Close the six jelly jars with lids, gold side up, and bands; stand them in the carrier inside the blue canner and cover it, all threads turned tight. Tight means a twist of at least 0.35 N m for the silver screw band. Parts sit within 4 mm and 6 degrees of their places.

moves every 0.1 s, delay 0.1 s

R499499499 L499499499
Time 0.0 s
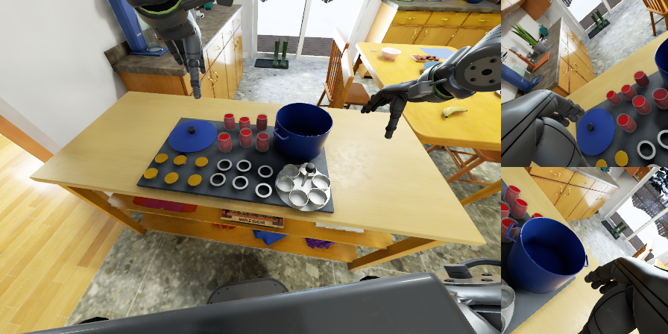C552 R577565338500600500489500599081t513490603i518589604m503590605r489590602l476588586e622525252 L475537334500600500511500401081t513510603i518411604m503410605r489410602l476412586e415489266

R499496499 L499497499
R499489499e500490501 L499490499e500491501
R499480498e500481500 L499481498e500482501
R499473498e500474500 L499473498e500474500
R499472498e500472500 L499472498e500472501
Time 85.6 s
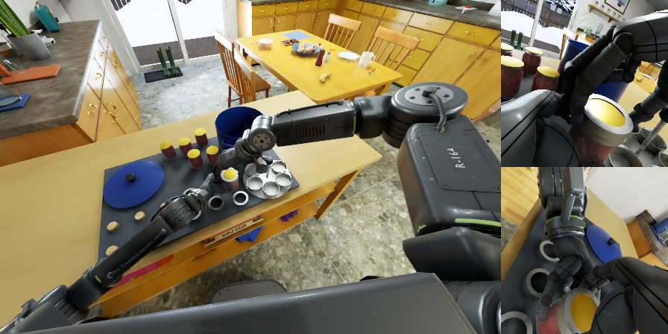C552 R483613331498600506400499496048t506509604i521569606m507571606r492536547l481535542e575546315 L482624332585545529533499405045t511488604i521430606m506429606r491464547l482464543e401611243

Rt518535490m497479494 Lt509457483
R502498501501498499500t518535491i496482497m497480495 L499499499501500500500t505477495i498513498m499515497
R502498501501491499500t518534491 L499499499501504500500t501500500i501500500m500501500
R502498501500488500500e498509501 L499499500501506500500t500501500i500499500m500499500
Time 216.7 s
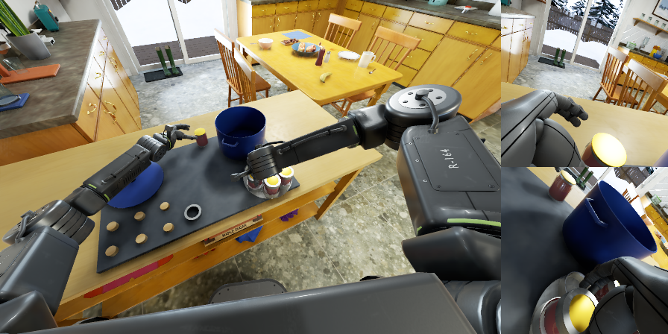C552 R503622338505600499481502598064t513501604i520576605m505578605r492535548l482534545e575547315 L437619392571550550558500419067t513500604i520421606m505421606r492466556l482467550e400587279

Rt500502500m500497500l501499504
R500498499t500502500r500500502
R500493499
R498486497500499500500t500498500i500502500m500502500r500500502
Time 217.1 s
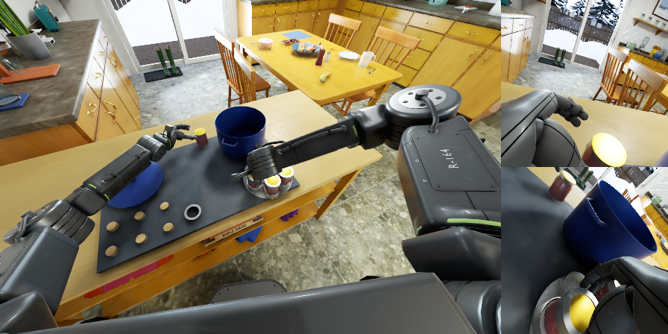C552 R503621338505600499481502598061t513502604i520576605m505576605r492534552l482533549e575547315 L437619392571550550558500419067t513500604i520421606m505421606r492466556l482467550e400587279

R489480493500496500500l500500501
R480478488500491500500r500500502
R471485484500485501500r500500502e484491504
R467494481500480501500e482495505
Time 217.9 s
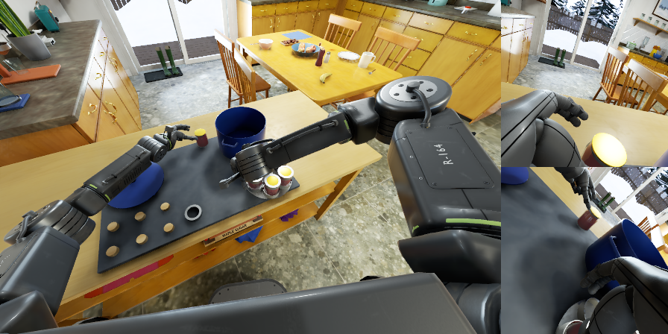C552 R488617331505600500454502589065t513500604i520578605m505578605r492534555l482533550e567544317 L437620392571550550558500419067t513500604i520421606m505421606r492466556l482467550e400587279

R465511480500475502500e478508504
R465510480500475502500e479505504
R465511479500474502500
R466511479499474502500
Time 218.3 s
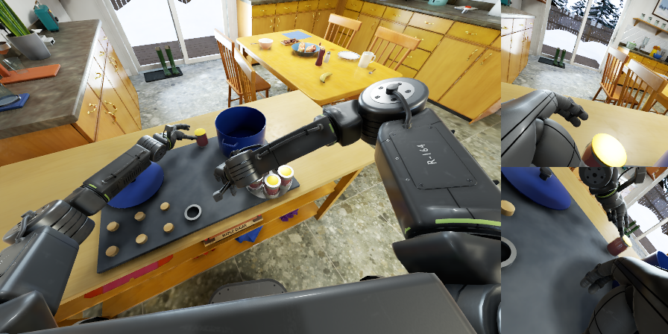C552 R477621325503600501432502574065t513500604i520578605m505578605r492534555l482533550e560546318 L437620392571550550558500419067t513500604i520421606m505421606r492466556l482467550e400587279

R466511480499475502500
R466510480499475502500
R465510480499475502500
R465511480500475502500
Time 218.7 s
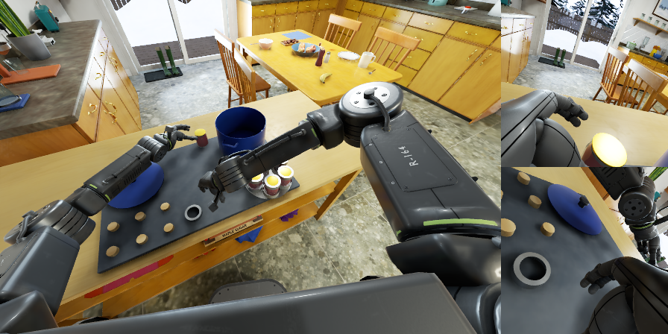C552 R466624319502600500415501553065t513500604i520578605m505578605r492534555l482533550e552548319 L437620392571550550558500419067t513500604i520421606m505421606r492466556l482467550e400587279

R464513479500476501500e471513499
R464515479500479501500
R470516482500485501500
R478516487
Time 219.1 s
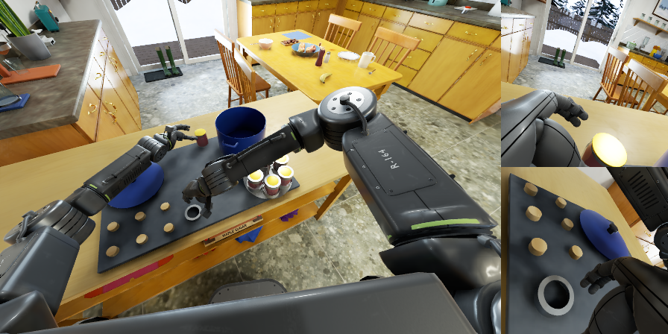C552 R455629313501600500405501530065t513500604i520578605m505578605r492534555l482533550e542552318 L437620392571550550558500419067t513500604i520421606m505421606r492466556l482467550e400587279

R488511492500496501500
hold
R499502498
hold
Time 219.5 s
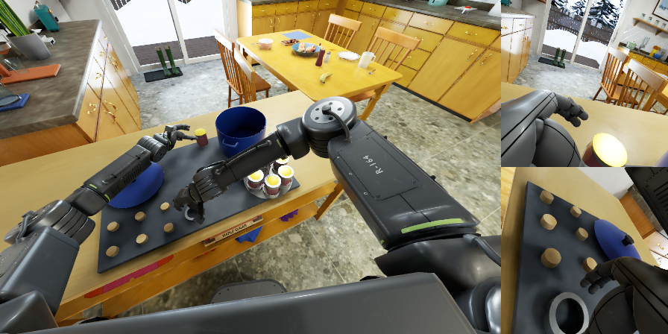C552 R451632311500600500403500525065t513500604i520578605m505578605r492534555l482533550e539555318 L437620392571550550558500419067t513500604i520421606m505421606r492466556l482467550e400587279

hold
hold
R501505499 L503503500
R502511499t500505500i500497500m500497500 L506508502
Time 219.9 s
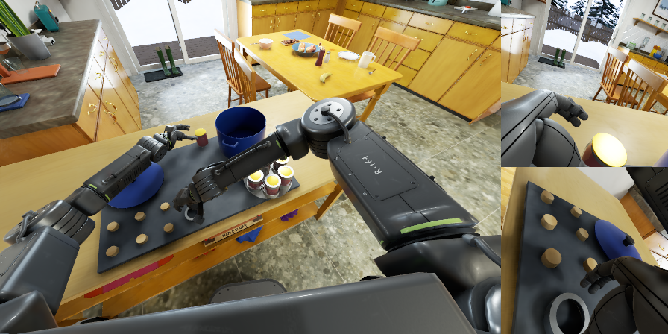C552 R450632311500600500403500525065t513500604i520578605m505578605r492534555l482533550e539555318 L437620392571550550558500419067t513500604i520421606m505421606r492466556l482467550e401587279

R502515499t500507500i500495500m500491500 L511518506
R502516499i500495500m500495500 L515526509
Rt500506500i500495500m500495500 L517530511
Rt500501500i500495500m501500500 L517529510t500497500i500502500m500502500
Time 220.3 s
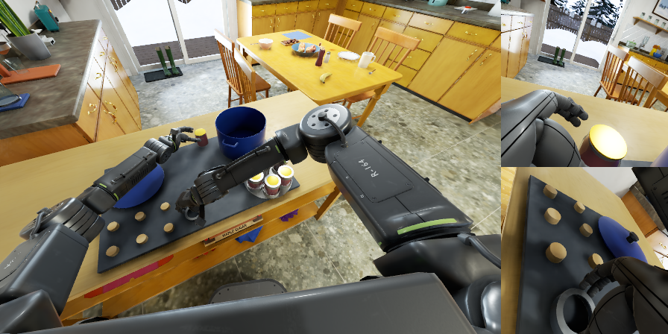C552 R451637311500600500403500525054t513506604i520573605m505573605r492534555l482533550e539559317 L440627395571550550558500418067t513500604i520421606m505421606r492466556l482467550e406589282

R501502499t500505500i500498500m500498500 L514523508t500491500i500507500m500508500
Rt501514499i499495500m500493499r500500498l500500499 L510517505t500489500i500511500m500511500
Rt501523498i499491500m499489499l501500498 L506509503t500495500m500505500
Rt502524497i499489499m500488498r500500497 Lt500496500i500504500m500505500
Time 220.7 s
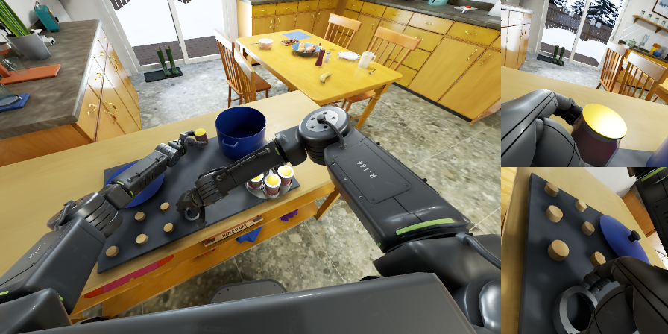C552 R451638311500600500403500525051t513508604i520572605m505572605r492534554l482533549e539559317 L443633397571550550558500418050t513492604i520430606m505429606r492466556l482467550e412590286

Rt501524496i499487499m500486498l501500498 Lt500496500i500500499m500502499
Rr500500498l500500498 Lt500486499i500504500m500506499r500500498l500499499
Rr500500498l500500498 Lt500478497i499508499m500509498l500500498
Rr500500498l500500498 Lt500476496i499510500m500511498r500500497l501500498
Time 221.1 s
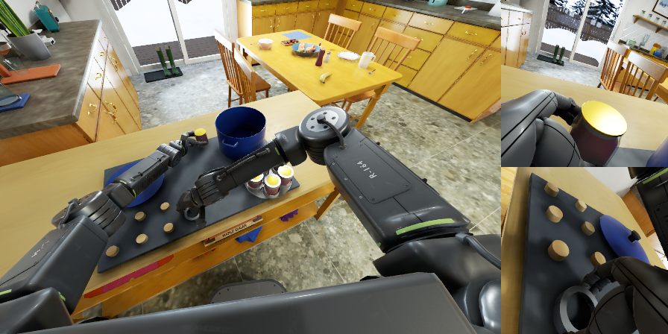C552 R451638311500600500403500525050t513509604i520571605m505572605r492534551l482533546e539559317 L444634398571550550558500419048t513490604i520430605m505430605r492466554l482467548e413590287

Lt501476496i499512499m500513498l501500498
Rr500500498l500501498 Lr500500498l501500498
R501499500 Lt500479496i499511499m500512498r500500498l500500498
R502494501t501522497i499489499m500488498r500501498l500501498 Lt500480497i499509499m500511498r500500498l500500498
R504487502500499500500 Lt500483497i499508499m500509498r500500498l500500498
R511476506500495500500l500501499e515480504 Lt499485498i499507500m500508499r500500498
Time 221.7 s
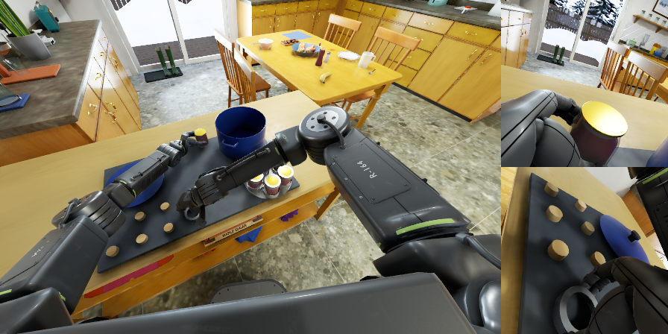C552 R451637311500600500403500525050t513509604i521571605m505572605r492534549l482534544e539558317 L444634398571550550558500419047t513490605i520431605m505430605r492466551l482467546e413590286

R518469510500489500500t501521497i498490499r499501499e523477504 L502498498t499486499i500506500r500500498l500499498e501500501
R524467513500482500500m500489498e530477504 L502494497t499486499m500507499r500499498e498500498
R527468515500478500500e533481503 L503489493e494501494
R528471516500475500500e533486502 L505483481500502500500t500483497i499508499m500509498l500499499
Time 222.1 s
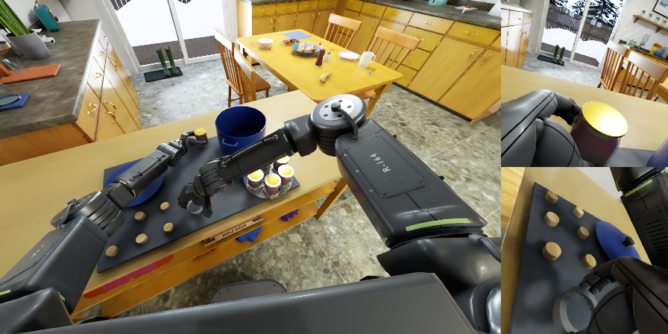C552 R456628314501600500401501513050t513508604i520571605m505571605r491535548l482535543e547551318 L444633397571550550558500419048t512491605i520430606m505430605r492466549l482466543e412590285

R528472517500475501500t501523497m500488498r500501499 L507478466501505500500t502480497i499509499m500510498r499499499
R528473516500474501500 L508479448501510500500t503480497i499508499
R528473515500474501500 L510483435501515500500t503481497
R528473515499473501500t501524496i499489499m500487498 L514488428500520500500t503483497i499507499m500509498r500499499
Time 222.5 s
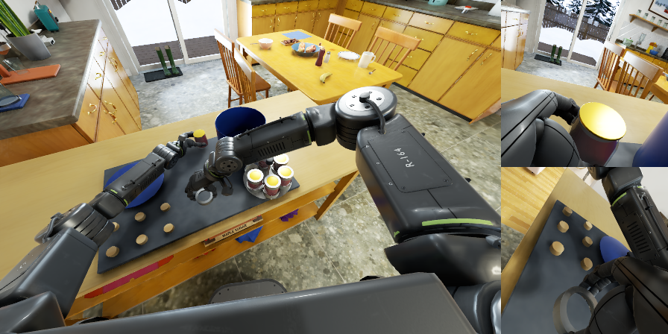C552 R464621319500600501401500487050t513508605i520571605m505571605r491536547l482535543e557550318 L445628387573550547554500416047t511490605i520431605m505430605r491465548l482465543e402593275

R528474516499473500500i499488499 L520492425500522500500t503484498
R528474516499473500500 L529494429499524499500t503485498i499506499m500508498
R528474517500474500500 L540494434499524499500t502486499i499506500m500507499
R530473517500475500500 L550493441499524499500i500505500
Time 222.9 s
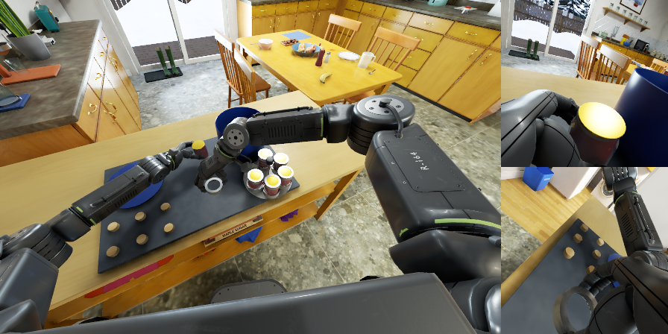C552 R473613325500600500408500461050t513508605i520571605m505571605r491536547l482535543e564554317 L451626366581550530534501406048t513491604i520431605m505430605r491464547l482465543e389587266

R530473517500476500500e504493500 L557494445500523500500t501487499
R527476515500482500500e504489500 L560494447500523500500t502484498i500506500m500508499
R521480512500488500500 L559494448500522500500t502483497i499508499m500509498
R514487507 L554494448499517499500t502482497
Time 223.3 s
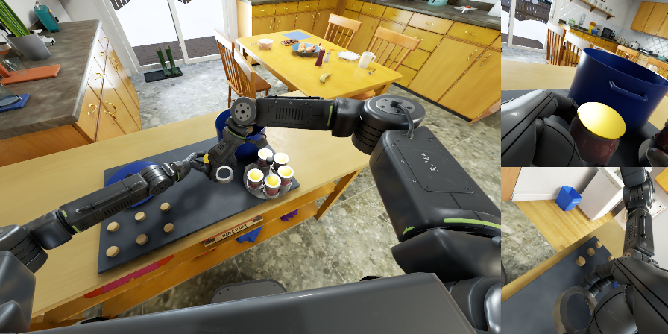C552 R481605330500600500420500440050t513508605i520571605m505571605r491536547l482535543e566551317 L468624349586550510511501401048t513491605i520430605m505430605r491464547l482465543e387583266

R507493503 L546494451500512499500
L534495459t502484498i499507500e504519488
L522496470
L512497482500501500500t501486499i500506500m500507499
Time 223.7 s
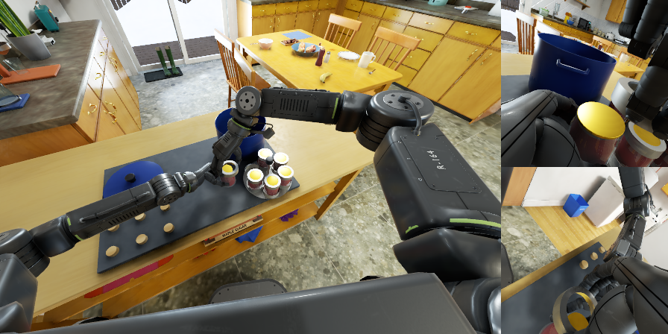C552 R483602332500600500422499438050t513508605i520571605m505571605r491536547l482535543e566550317 L481622335587550499499500400047t513490604i519431605m505430605r491464547l482465543e387588262

hold
hold
Lt501484498i499507500m500508499
R501499499 Lt502482497i499508499m500509498
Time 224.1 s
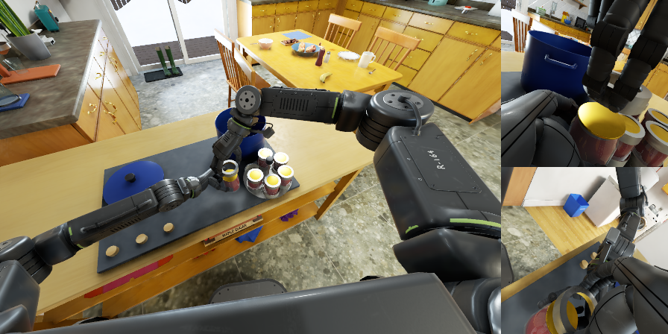C552 R483602332500600500422500438050t513508605i520571605m505571605r491536547l482535543e566550317 L483622332587550498498500400048t513491605i520431605m505430605r491464547l482465543e388589261

Lt502481497m500510498
Rt501525495m501487497
R501502499 L500499499499500501500t502482497
R500506498 L500499498498500503500t502484498i500507500m500509499
